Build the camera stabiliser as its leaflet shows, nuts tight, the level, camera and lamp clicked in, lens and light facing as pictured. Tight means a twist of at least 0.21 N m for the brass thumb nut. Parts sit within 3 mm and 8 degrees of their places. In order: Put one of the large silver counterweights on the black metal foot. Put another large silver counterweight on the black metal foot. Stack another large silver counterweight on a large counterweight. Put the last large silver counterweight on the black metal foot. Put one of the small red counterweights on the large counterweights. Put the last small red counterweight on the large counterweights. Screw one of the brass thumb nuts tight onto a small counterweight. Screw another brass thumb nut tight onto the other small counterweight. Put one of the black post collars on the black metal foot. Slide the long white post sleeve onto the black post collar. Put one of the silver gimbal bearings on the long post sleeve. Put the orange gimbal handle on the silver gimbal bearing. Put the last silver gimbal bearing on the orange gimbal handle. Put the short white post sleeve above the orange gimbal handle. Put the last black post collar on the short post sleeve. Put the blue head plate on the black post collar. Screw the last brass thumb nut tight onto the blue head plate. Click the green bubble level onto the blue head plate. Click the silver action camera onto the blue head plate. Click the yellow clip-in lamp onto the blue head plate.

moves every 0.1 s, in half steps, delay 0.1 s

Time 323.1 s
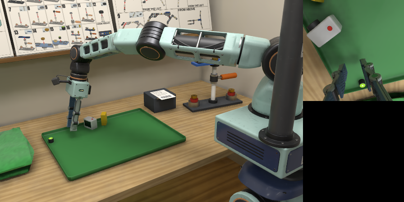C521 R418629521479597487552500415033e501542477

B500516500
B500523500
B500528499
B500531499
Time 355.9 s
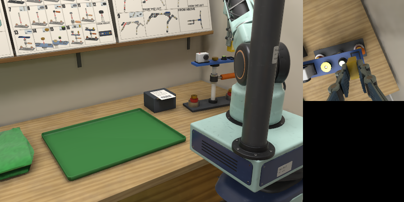C521 R592568603496600509593500536019e567507513

hold
R500498500
hold
R500502500
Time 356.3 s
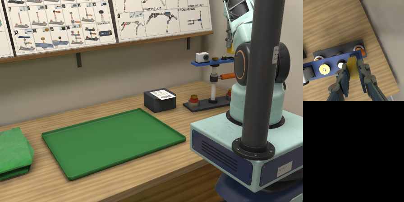C521 R592568603496599509593500536019e567506513

R504512501500504500500
R508522500500506500500
R508524500
R502522501
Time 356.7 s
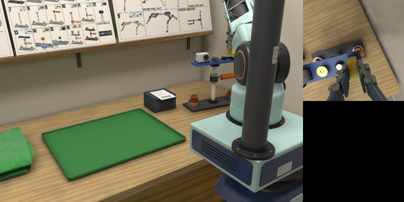C521 R594572603496599509594500533019e566507514

R500518500
R500518500
R500516500
R499516502
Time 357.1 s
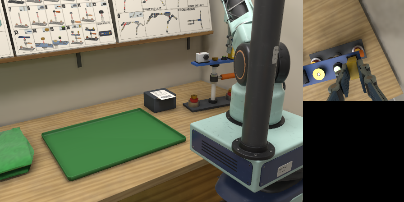C521 R594575603497599510594500533019e565507514

R499522502
R499526502
R499526502
hold
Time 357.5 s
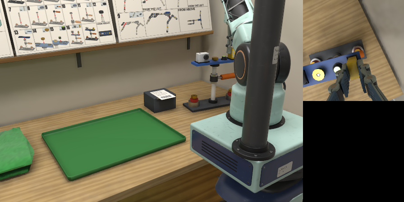C521 R594576603497599510594500534019e566507514

hold
R499516502
R499508502498498499500
R498502501
R498498501500498500500
R498496501
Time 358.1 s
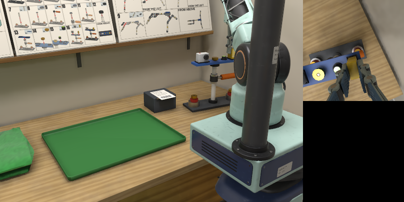C521 R594576603497599510594499534019e565507514

R499494502
hold
hold
R500494500499500502511
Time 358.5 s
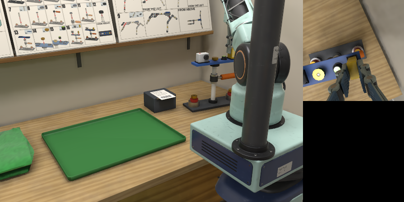C521 R593575603497599510594500535019e566507514

hold
hold
hold
R501500498
